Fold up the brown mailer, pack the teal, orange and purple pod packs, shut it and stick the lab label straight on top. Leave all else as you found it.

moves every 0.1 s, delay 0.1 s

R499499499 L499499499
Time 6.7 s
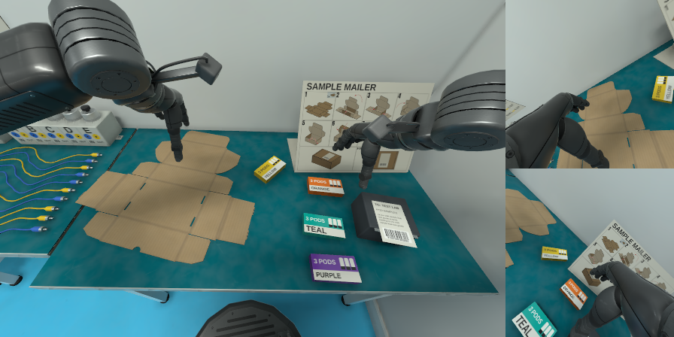C549 R558577323500600500485500599096t515488623i521606624m504606625r487607622l472604602e619504249 L462566330500600500515500401096t515512623i521394624m504394625r487393622l472396602e393537278 E491539

Lm500502500
Li498500500m500519499r500511501l500502501
Li496500500m500544485r500542494l502524507
Li495500500m501555462r502563467l506554496
Lm502541456r503551448l507561468
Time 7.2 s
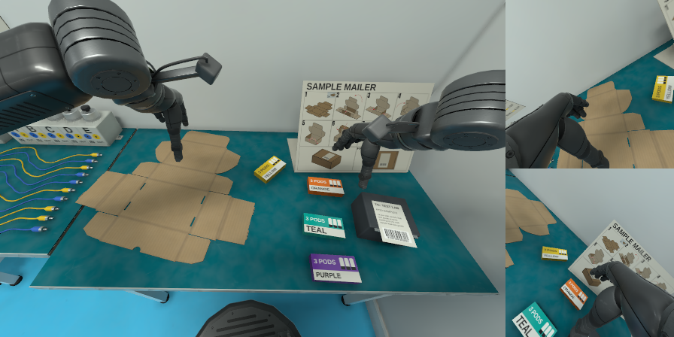C549 R558577323500600500485500599096t515488623i521606624m504606625r487607622l472604602e619504249 L462566330500600499515500401080t515512623i517394624m504439609r488437614l474423609e393537278 E491539

Li498500500m502518469l504537454
Lm501504487l502511463
Lm500501494l500500484
Lm500500495r500499495l501500495
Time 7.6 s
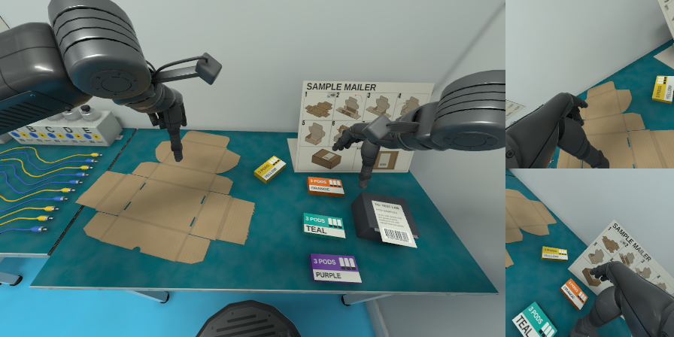C549 R558577323500600500485500599096t515488623i521606624m504606625r487607622l472604602e619504249 L462566330500600499515500401071t515512623i515395624m506456578r490461571l479461562e393537278 E491539

Rm500498500 Ll500500498
Ri498500500m500481499r500489501l500498501
Ri496500500m500456485r500458494l502476507
Ri495500500m502445462r502437467l506446496
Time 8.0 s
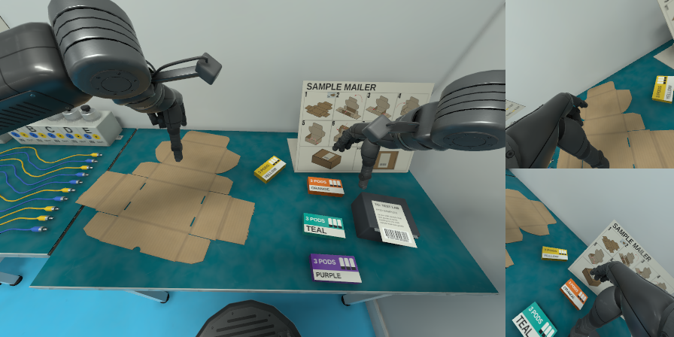C549 R558577323500600500485500599092t515488623i519606624m504584623r487590622l472598605e619504249 L462566330500600499515500401072t515512623i515394624m506456574r490459566l479461560e393537278 E491539

Rm502459456r503449447l507439468
Ri498500500m502482469r502476457l505461455
Rl501488464
Rm500499494r500500496l500500486
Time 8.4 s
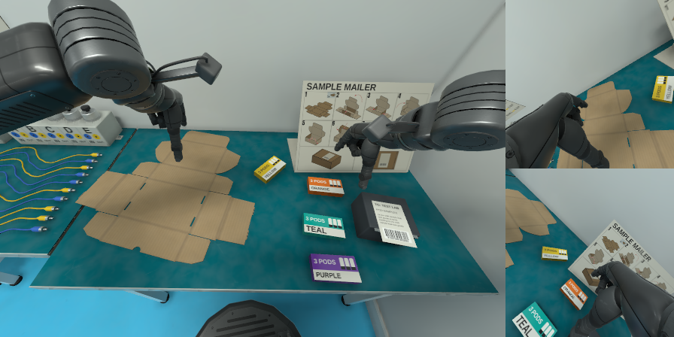C549 R558577323500600500485500599071t515488623i516605624m506544579r490539571l479538566e619504249 L462566330500600499515500401072t515512623i515394624m506456574r490459566l479461560e393537278 E491539

Rm500500495r500500498l501500497
Rr500500498l501500498 B500503498
Rr500500498 B499511492
Rr500500498 B498523484
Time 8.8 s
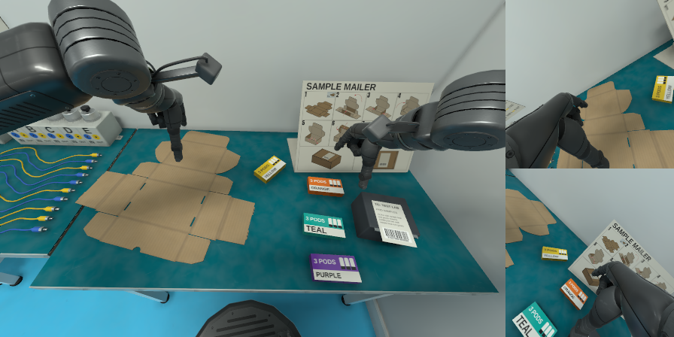C549 R558578323499600500485500599072t515488623i516605624m506544574r490539569l479538562e618504249 L462566330499600499515499401072t515512623i515394624m506456574r490459566l479461560e392537278 E491539

Rr500500498l500501499 B498535476
B498545470
Rr500501499l500501499 B497554463
Rr500501499 B497560459
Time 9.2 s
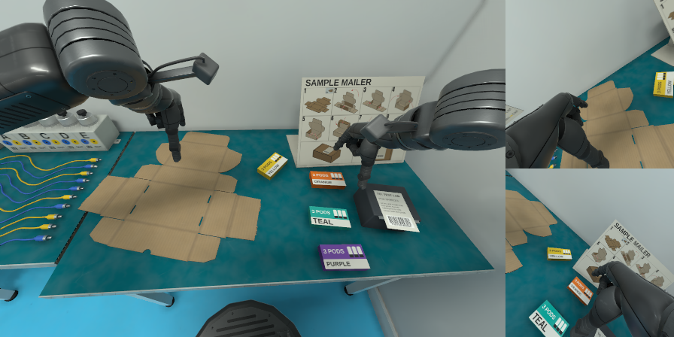C549 R557577323500600500485500599072t515488623i515605624m506544574r490539567l479539560e618503249 L461566330500600500515500401072t515512623i515394624m506456574r490459566l479461560e392537278 E491539

B497566454
B497569453
B497571451
L499499499 B498570452
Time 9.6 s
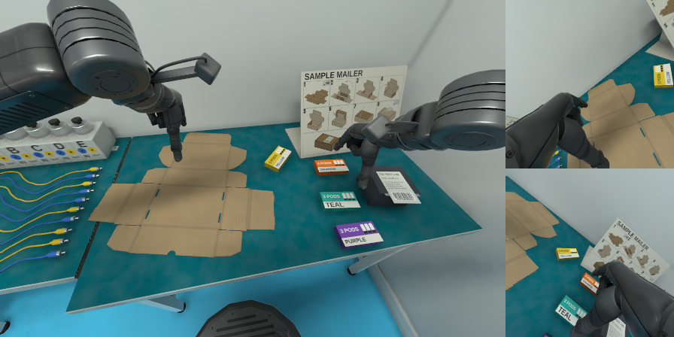C549 R558577323500600500485500599072t515488623i515605624m506544574r490540567l479539560e618503249 L462566330500600499515500401072t515512623i515394624m506456574r490459566l479461560e393537278 E491539

B498567454
B497562457
B497554463
B497545469
